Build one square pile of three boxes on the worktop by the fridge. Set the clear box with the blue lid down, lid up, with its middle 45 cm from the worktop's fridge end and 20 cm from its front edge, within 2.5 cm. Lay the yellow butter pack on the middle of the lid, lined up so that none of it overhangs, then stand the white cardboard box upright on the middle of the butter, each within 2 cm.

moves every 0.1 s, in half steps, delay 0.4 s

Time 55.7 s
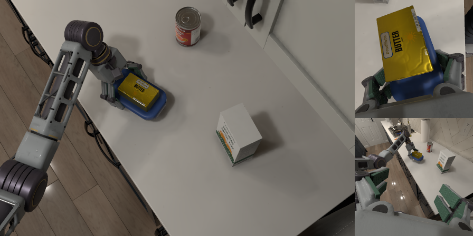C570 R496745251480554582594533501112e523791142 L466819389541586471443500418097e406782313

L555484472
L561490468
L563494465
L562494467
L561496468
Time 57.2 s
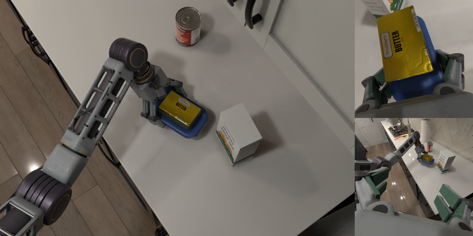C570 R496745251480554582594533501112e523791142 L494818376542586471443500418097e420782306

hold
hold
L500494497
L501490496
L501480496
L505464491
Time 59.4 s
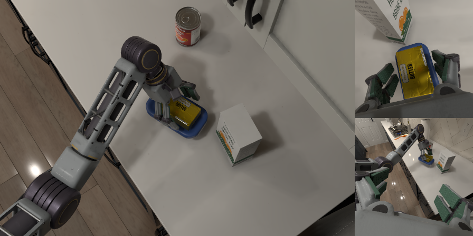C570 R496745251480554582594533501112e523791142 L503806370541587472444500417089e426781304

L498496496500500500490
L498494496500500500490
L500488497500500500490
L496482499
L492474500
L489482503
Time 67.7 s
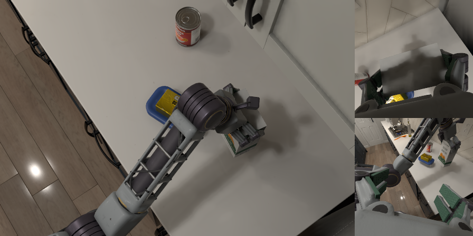C570 R496745251480554582594533501112e523791142 L539767353548585523542500409103e453774281

hold
hold
hold
L489486501500496500500
L479474505500492500500
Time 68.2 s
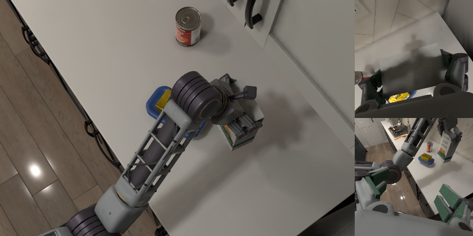C570 R496745251480554582594533501112e523791142 L537761354548585523543500409103e453771282

L461462516500486500500e506486503
L443460524500478500500e510488495
L428468532500470500500e511494485
L416484537500464500500e506502487
L410500540500462500500e505508483
L413514540500462500500e498514487
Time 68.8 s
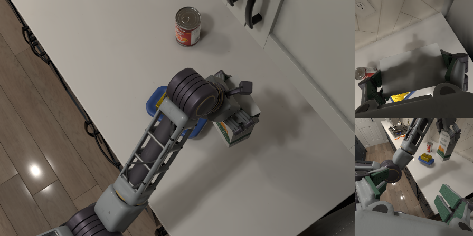C570 R496745251480554582594533501112e523791142 L531756357546585526550500413103e454770282

L424520534500468500500e494516492
L432520531501474501500e499510486
L452516521501482501500e502506489
L471508509500490500500
L485502502499494501500
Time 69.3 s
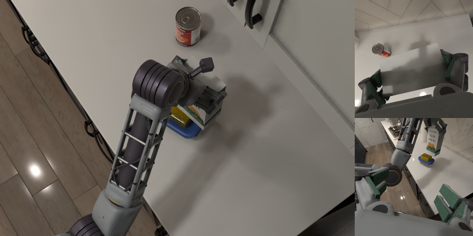C570 R496745251480554582594533501112e523791142 L509756368535585540575499434103e454773278

hold
hold
hold
hold
hold
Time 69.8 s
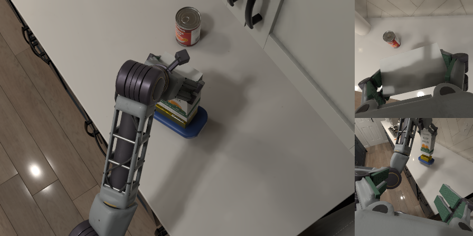C570 R496745251480554582594533501112e523791142 L500760373530585543583500444103e454774276

L498494496
L500494494
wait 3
L496500496
L494508497
L496516496
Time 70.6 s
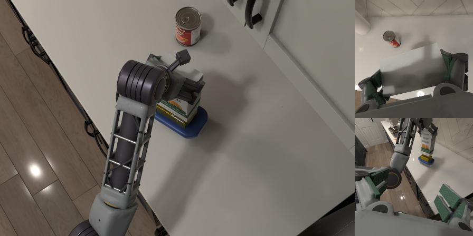C570 R496745251480554582594533501112e523791142 L500760372529585543583500444102e454775276

L497520497
L497518497
L498512496
L498504496
hold
hold
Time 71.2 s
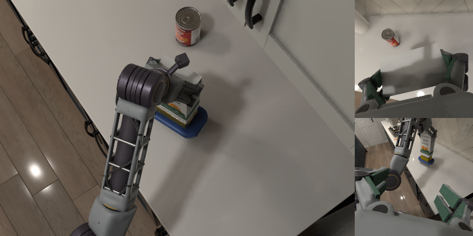C570 R496745251480554582594533501112e523791142 L500765373529585543583500444102e453778274

hold
L499502499500500500510
hold
hold
L499496499
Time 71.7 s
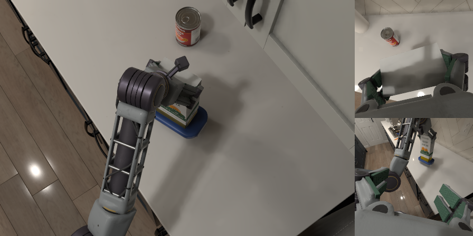C570 R496745251480554582594533501112e523791142 L500766372529585544583500444103e453778274

L497488497
L494478492
L491460486
L488438481
L477424474500504500500
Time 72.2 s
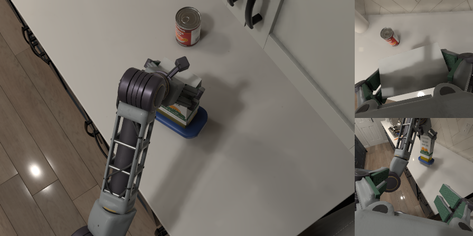C570 R496745251480554582594533501112e523791142 L500766372529585544583500444112e453778274

L467418468501508499500e507476517
L450432466503514497500
L430458464504520496500
L417484466504522496500e498514487
L421498472504520496500e515500465
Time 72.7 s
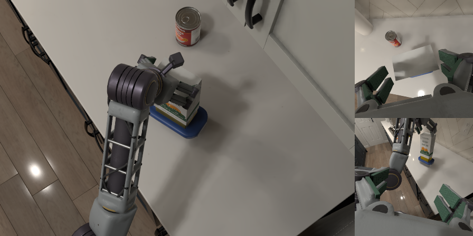C570 R496745251480554582594533501112e523791142 L495750367531584544581500441112e455773275

L436506478503514497500e523488459
L458506484501508499500e520486469
L477506490e512492484
Le504496496
L496498499500500503500
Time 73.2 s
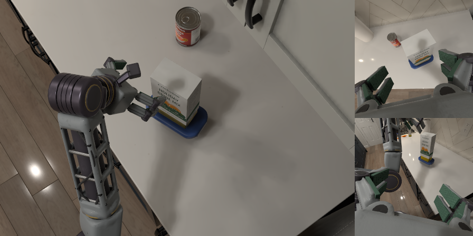C570 R496745251480554582594533501112e523791142 L476745359543581541570499428112e457774270

hold
hold
hold
hold
hold
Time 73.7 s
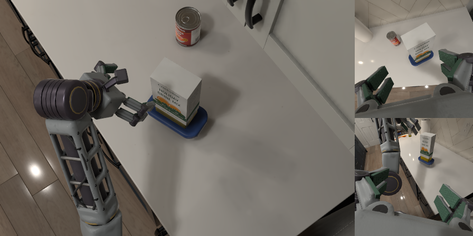C570 R496745251480554582594533501112e523791142 L474746358543581540568500427112e459773268

hold
hold
hold
hold
hold
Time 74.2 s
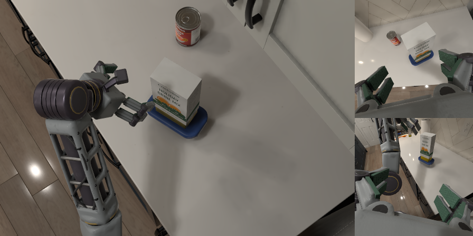C570 R496745251480554582594533501112e523791142 L474746358543581540568500427112e459773268

hold
hold
hold
hold
hold
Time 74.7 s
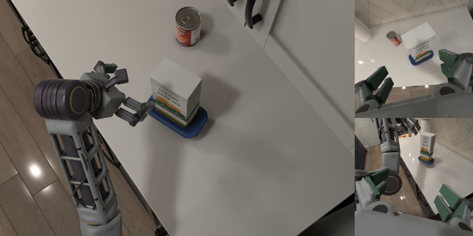C570 R496745251480554582594533501112e523791142 L474746358543581540568500427112e459773268

done
